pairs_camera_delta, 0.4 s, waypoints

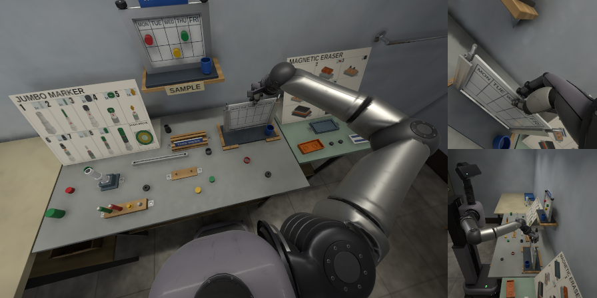R 122 -190 612, -6 52 85, -20 -84 51, 0, tips 13 32 104, 20 44 106, 6 44 105, -8 37 46. Base. Head -12 59. Camera 1411, 0 -52 -86

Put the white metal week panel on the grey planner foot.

position x=+0 y=+7 z=+12 thumb thumb_x=+3 thumb_y=+15 thumb_z=-6 index index_x=-2 index_y=-7 index_z=-3 middle middle_x=-1 middle_y=-7 middle_z=-4 ring ring_x=+0 ring_y=+0 ring_z=+0 | base forward=+0 left=+0 turn_left=+0.0
